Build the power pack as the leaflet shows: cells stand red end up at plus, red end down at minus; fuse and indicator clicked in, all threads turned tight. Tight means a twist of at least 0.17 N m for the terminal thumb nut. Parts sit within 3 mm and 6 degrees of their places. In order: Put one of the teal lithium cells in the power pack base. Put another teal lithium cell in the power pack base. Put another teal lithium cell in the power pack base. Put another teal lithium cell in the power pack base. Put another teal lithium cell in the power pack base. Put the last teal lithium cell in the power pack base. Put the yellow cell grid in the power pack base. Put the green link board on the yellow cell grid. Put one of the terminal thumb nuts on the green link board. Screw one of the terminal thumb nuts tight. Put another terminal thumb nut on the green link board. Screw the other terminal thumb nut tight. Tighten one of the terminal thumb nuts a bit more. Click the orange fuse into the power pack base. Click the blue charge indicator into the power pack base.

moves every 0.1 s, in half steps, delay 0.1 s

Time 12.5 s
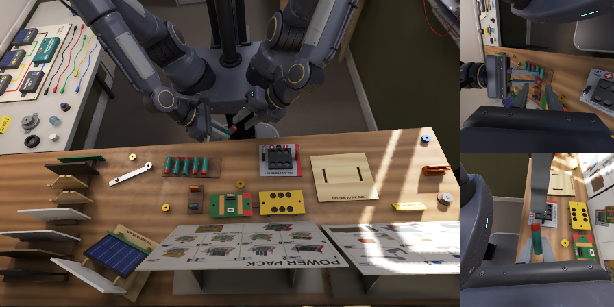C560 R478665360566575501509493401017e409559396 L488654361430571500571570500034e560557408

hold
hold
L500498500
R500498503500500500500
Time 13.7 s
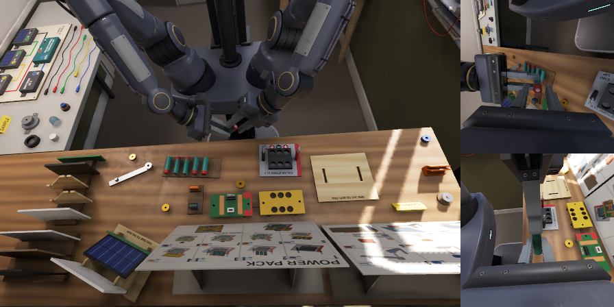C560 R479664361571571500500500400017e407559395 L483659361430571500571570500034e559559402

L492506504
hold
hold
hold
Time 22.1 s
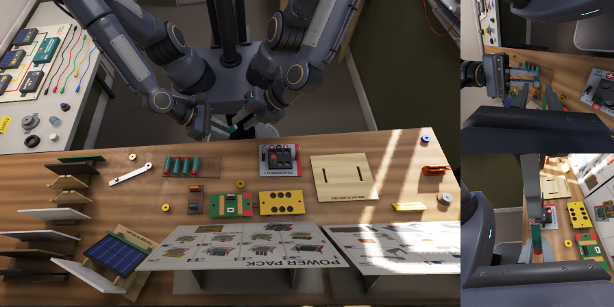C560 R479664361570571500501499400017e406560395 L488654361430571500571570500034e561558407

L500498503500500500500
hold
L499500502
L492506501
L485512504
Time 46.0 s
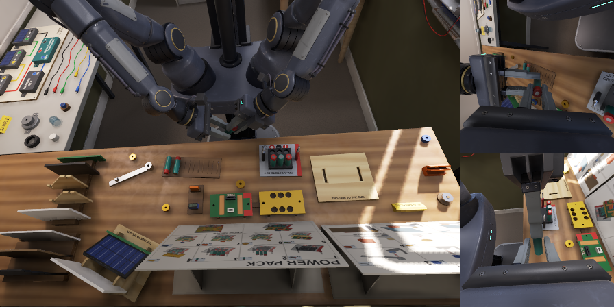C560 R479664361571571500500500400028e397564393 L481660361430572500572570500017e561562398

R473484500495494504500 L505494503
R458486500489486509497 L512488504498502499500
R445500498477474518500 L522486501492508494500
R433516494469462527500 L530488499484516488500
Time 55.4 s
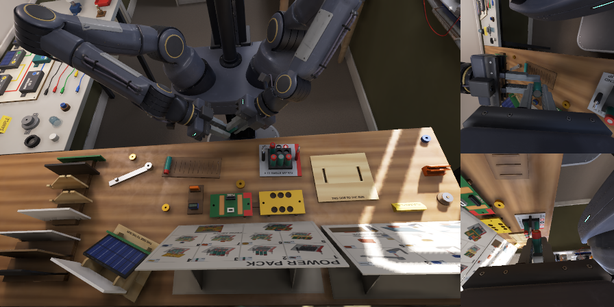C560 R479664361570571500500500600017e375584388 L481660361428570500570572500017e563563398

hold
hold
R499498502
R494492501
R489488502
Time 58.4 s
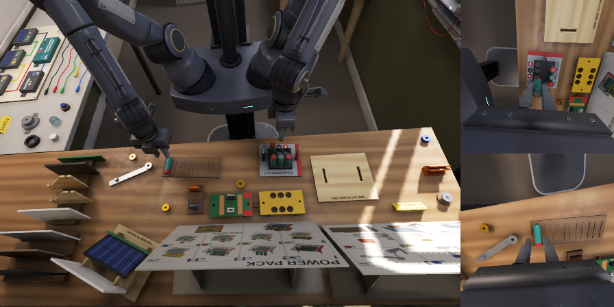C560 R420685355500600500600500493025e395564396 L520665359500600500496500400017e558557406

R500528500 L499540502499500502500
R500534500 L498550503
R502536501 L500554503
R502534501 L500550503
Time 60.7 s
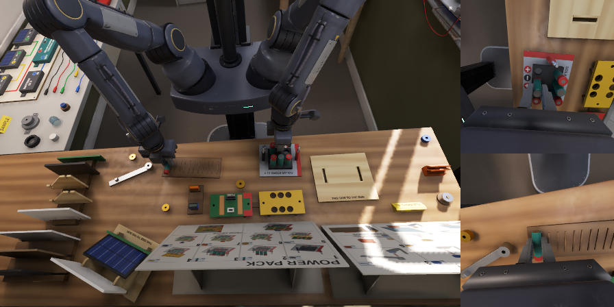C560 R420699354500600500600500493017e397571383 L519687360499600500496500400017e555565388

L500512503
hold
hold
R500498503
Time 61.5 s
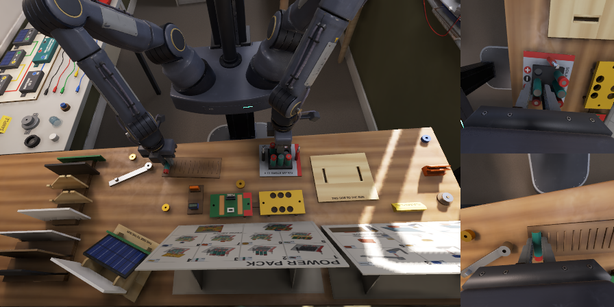C560 R420698355500600500600500493017e397570384 L519688359499600500496500400027e554565388

R527438500497478490500 L485442504502478511500
R543434499496464482500 L474440501504462518500
R560442501494448474500 L463446503509444526500
R575452502490434469500 L453452504513430534500
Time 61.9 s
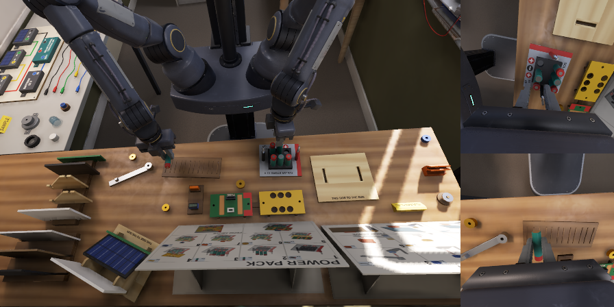C560 R426686354508600499599492509017e393566394 L516676360491600500513502401027e558560398

R587464506483428466500 L450456504518426537500
R593470510477426464500e458526500 L449456503524424539500
R602470516474428464500e458534490 L448456504529426538500
R611466520470428464500e460540481 L446454503537426538500
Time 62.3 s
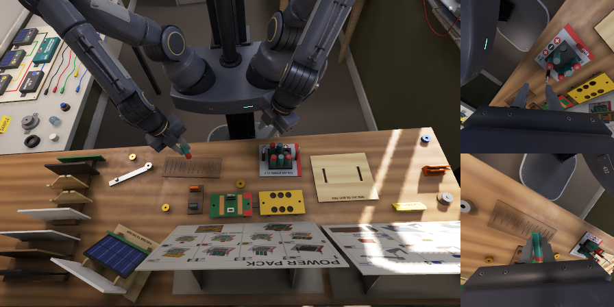C560 R441678355529596499581476553017e386568398 L507667360468595501556520419034e561558406

R613462521462430463500 L448456504541432539500
R606460519460436464500 L449460503540438536500
R590464515462444468500 L456470503537450531500
R568472512464454472500 L463478503530464524500
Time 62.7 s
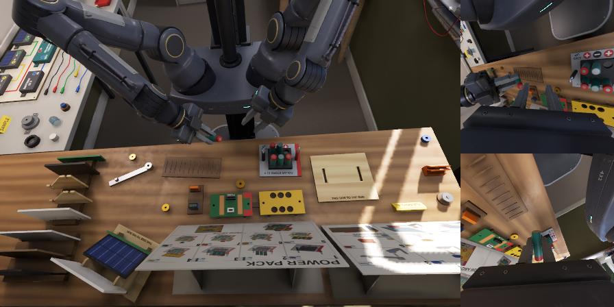C560 R465670359555584499534479592017e378577393 L495658361441581501577556469034e563558409

R543482506473468479500 L476490503518478516500
R522488503483480486500 L485498504509490509500
R510494503
R503498502498498499500 L498500503500500500500
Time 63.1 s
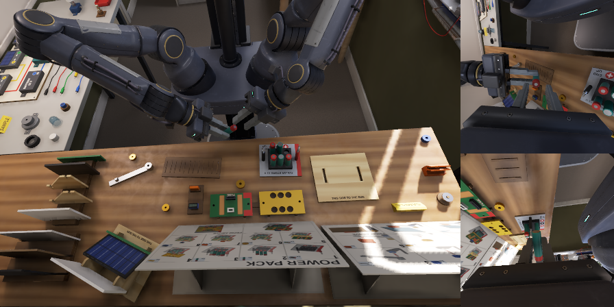C560 R479664361570571500501499600017e373587387 L488654361429571500571571500034e563559407

R500500503
hold
hold
L494504501
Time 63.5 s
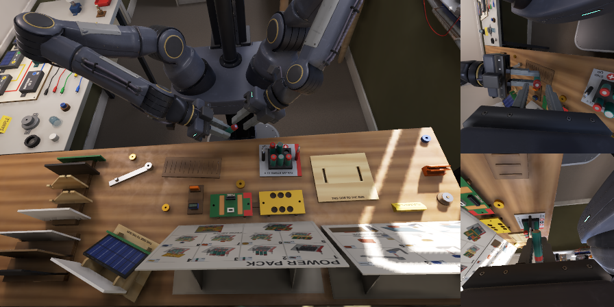C560 R479664361571571500500500600017e373588387 L488654361429571500571571500034e563559407

L486512502
L479520502
L476522503
L479518502
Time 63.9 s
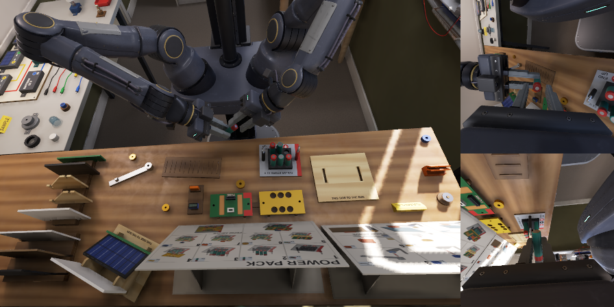C560 R479664361571571500500500600017e373588387 L485657361429571500571571500034e563561403

L483514503500500500466
hold
L499502502
hold
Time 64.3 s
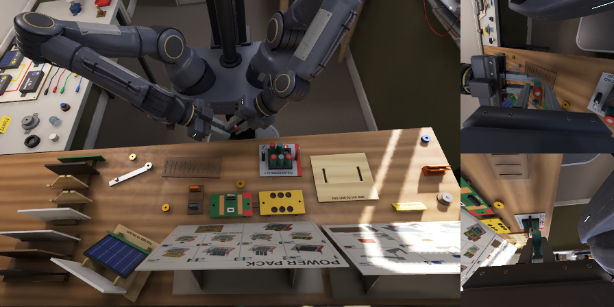C560 R479664361571571500500500600017e373588387 L481660361429571500571571500021e563563398

hold
hold
R500498503500500500511
hold
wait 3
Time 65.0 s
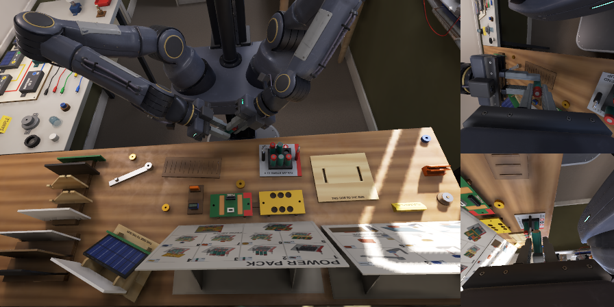C560 R479664361571571500500500600028e373587387 L481660361429571500571571500017e563563398

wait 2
R496494502
R489488502
R476478503 L506494502
R467466501 L513488502498502499500
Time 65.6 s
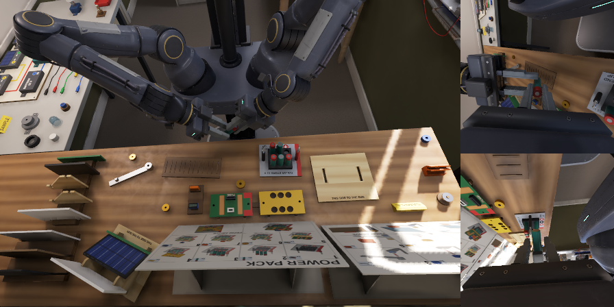C560 R478663361571571500500500600028e372587389 L481660361429571500571571500017e563563398

R462458502 L525484503492508494500
R460460504 L537486504484516488500
R467466501 L548490505474530481500
R477476501 L554494507467544474500
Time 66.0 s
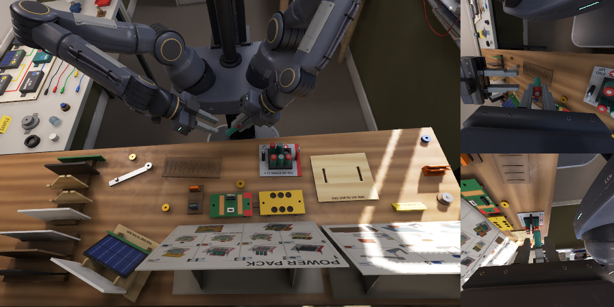C560 R470655361571571500500500600028e366586400 L486658361432574500573567491017e563560404

L557498506463554469500
R499496502 L558502505461560465500
R500498503 L560504501464564464500
L560504501470566464500
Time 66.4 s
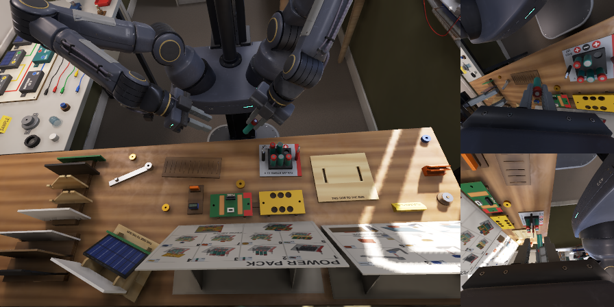C560 R467652361571571500500500600028e364586403 L497657362448585501575546452017e561557412

L563506498474570464500
L560510496478570465500
L563516494484570464500
L562518493489566467500
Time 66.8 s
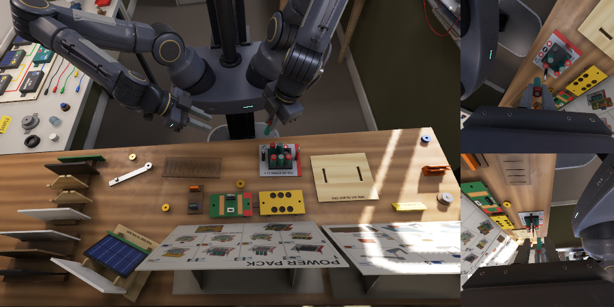C560 R466652361571571500500500600028e364586404 L512659361477597501541510409017e560556414

L555520495493556473500
L541520497497538480500
L526518499498522489500
L512512501499508494500
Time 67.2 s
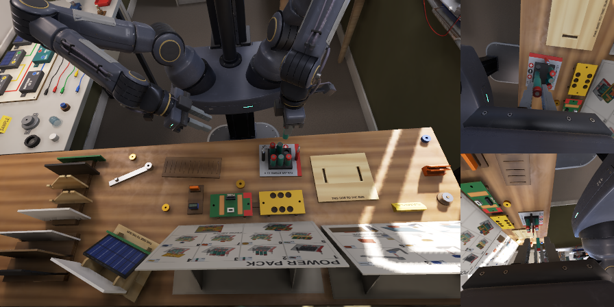C560 R466652361571571500500500600028e364586403 L524664359498600500501500400017e560557411

hold
L500500503
hold
hold
L499506502499502502500
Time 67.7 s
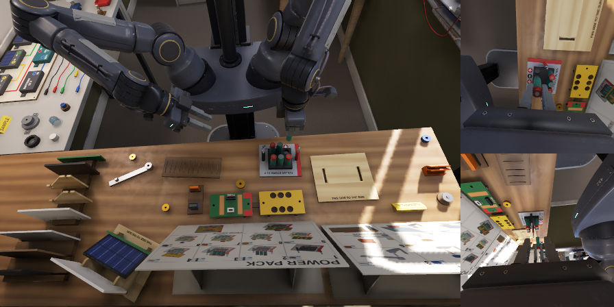C560 R466652361571571500500500600028e364586404 L526665359500600500497500400017e560557409

L499514502
L500528503
L500540500
L499550502
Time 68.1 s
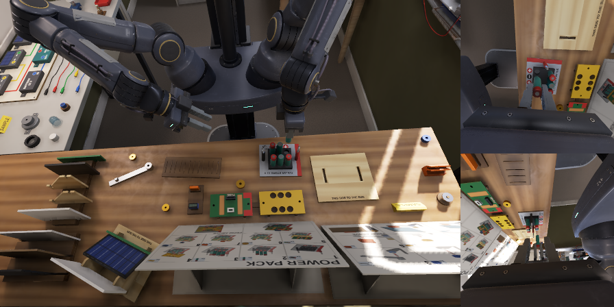C560 R466652361571571500500500600028e364586404 L525668359500600500496500400017e560558407

L500554503
L500550503
L500544503
L499530502499500502500
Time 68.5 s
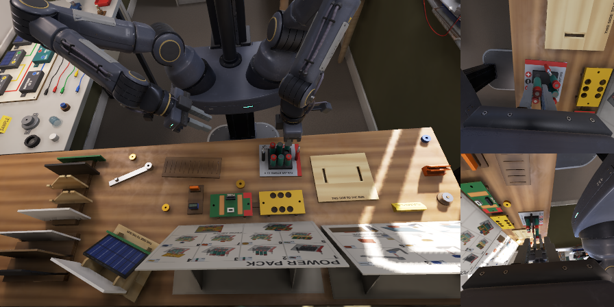C560 R466652361571571500500500600028e364586404 L525679359500600500496500400017e560562397

L499520502
L502514501
L502510501
L499506502
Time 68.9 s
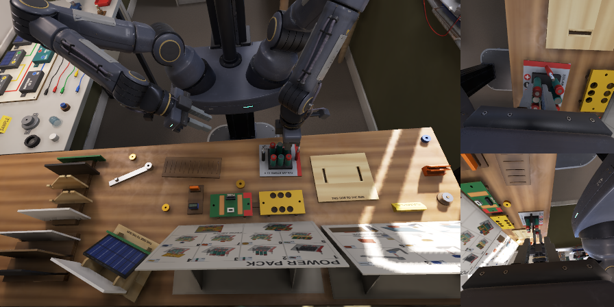C560 R466652361571571500500500600028e364586404 L525686359499600500496500400017e559564392

hold
L500500503
hold
hold
hold
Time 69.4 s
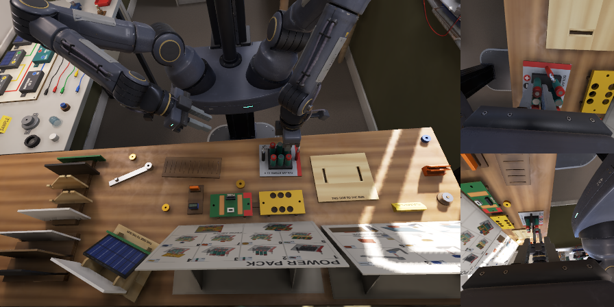C560 R466652361571571500500500600028e364586404 L525687359499600500496500400017e559565391

L500508500
L499514502500500500510e503512482
L500510503
hold
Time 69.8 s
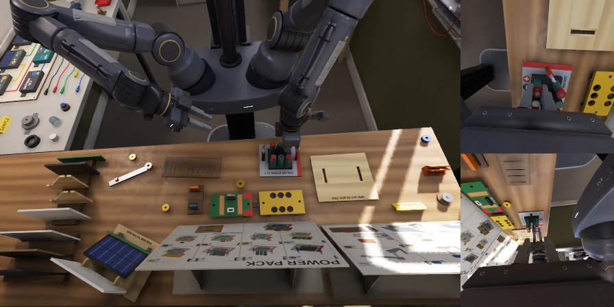C560 R466652361571571500500500600028e364586404 L525689359499600500496500400017e559566389

hold
hold
hold
R502500501500500500540
R509504494499500502540 L500494500
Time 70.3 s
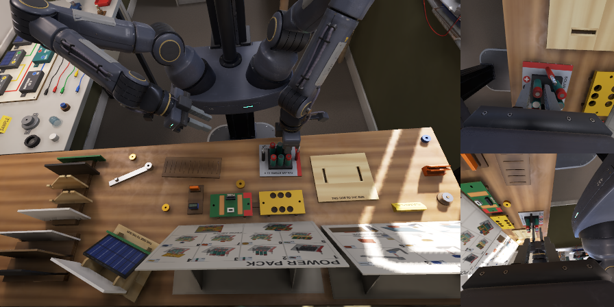C560 R466652361571571500500500600028e364586403 L525690359499600500496500400027e559566389

R519508484499500504540 L500486500
R535514468500500507540 L500470503
R551520453499500512540 L495452507500498500500
R562526441500500514535 L484438513500494500500
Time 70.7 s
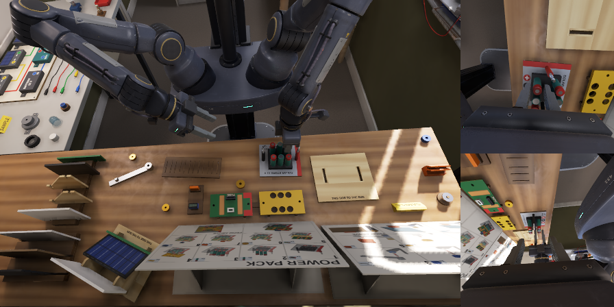C560 R471654357569573500500500600059e369585396 L525686359499600500496500400027e560565392

R567528430499500519500e584500403 L469426520500490500500
R566528424499500522500 L449422530501486498500
R563526422500500524500 L436424538501482498500
R562530419497500528500 L433432538500482500500
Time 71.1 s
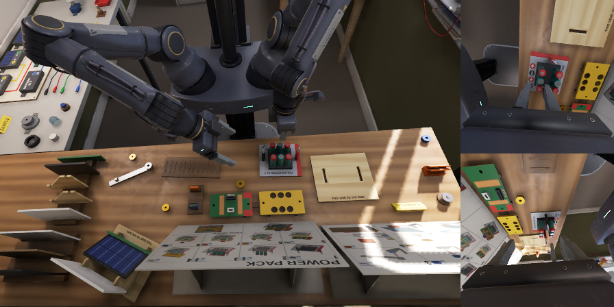C560 R483660344560580501499500600094e386585376 L520673362499600499502499400027e558558404

R560536420497500528500 L441442534502484501500
R558542426499500526500 L457460526502488501500
R558548436499500522500 L474476516500492500500
R558548450500502514500 L489488509
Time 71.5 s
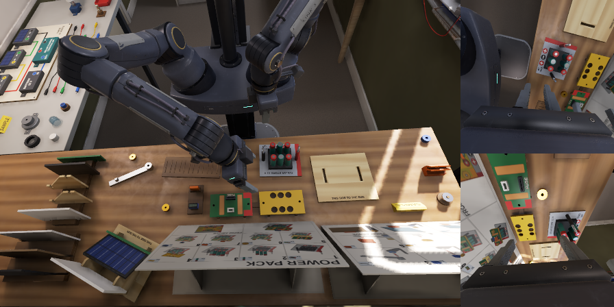C560 R498669324541591501498499600094e410589361 L506659370500600500515500401027e556555411

R554544462497502508500
R541530477
R527518490
hold
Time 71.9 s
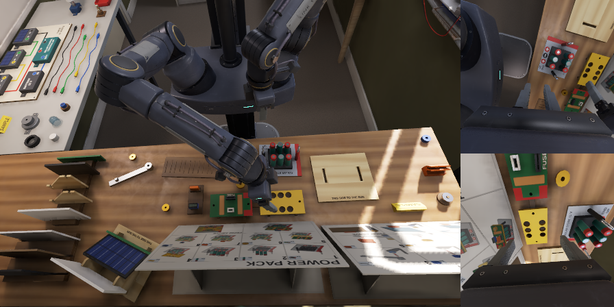C560 R510678315534594500499500600094e427597354 L505657371500600500517500401027e555555412

R502500501500500500500
hold
hold
hold
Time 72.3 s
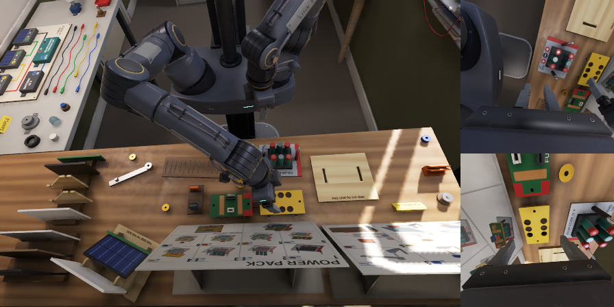C560 R512679315534594500499500600094e429599354 L505657371500600500517500401027e555555412

hold
L496498502
R497498500
hold
L499500502
hold
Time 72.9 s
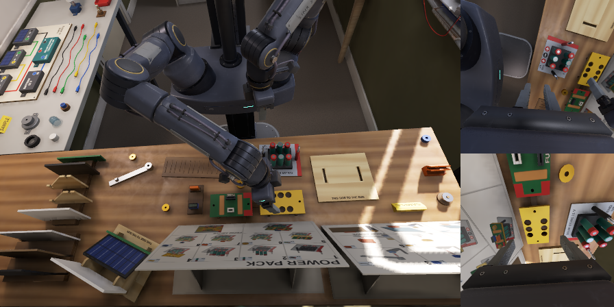C560 R511679315534594500499500600094e428599354 L504657371500600500517500401027e555555412

hold
R500504503
R503512502
R509524501
R514534500
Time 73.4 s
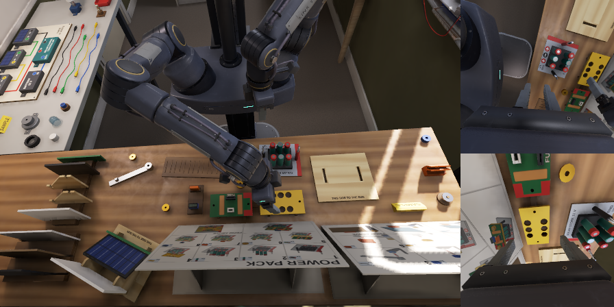C560 R512680315534594500499500600094e429599353 L504657371500600500517500401027e555555411

R517544500
R517548500e516538487
R514548500
R509542501
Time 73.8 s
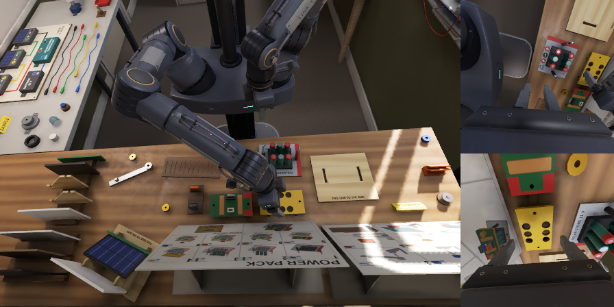C560 R516690314534594500499500600094e433606351 L504657371500600500517500401027e555555411

R508534503
R503524502
R499514502
R499506502
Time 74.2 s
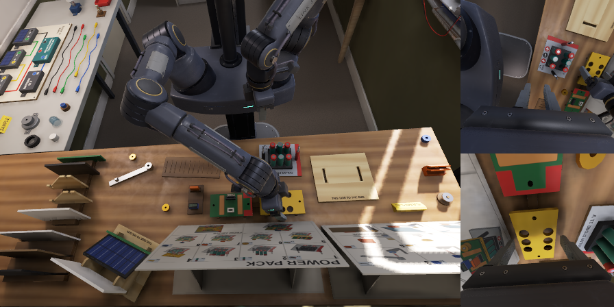C560 R517697314534594500499500600094e435610350 L504657371500600500517500401027e555555411

hold
R499500502
R499500502500500500460
R499498502500500500460
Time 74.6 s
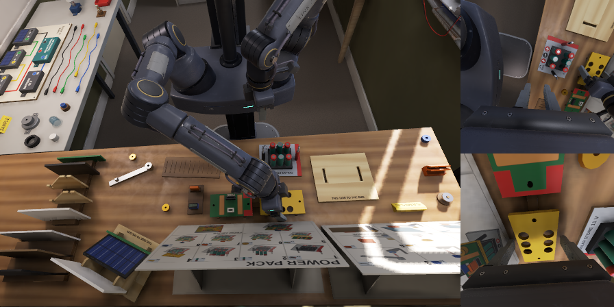C560 R517699314534594500499500600094e435611350 L504657371500600500517500401027e555555411

R499498502500500500460
hold
R499498502500500500460
R499498502500500500490
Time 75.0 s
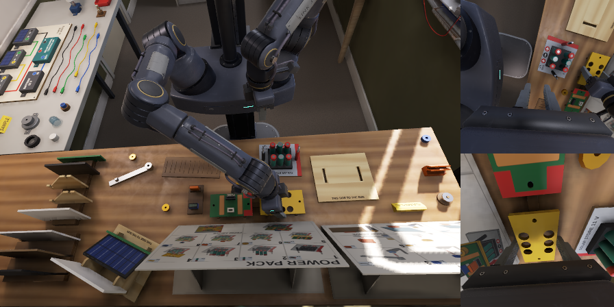C560 R517699314534594500499500600075e436611350 L504657371500600500517500401027e555555411

R499498502500500500490
R499498502500500500490
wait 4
R499492502 L512500501
R498484503 L528504503
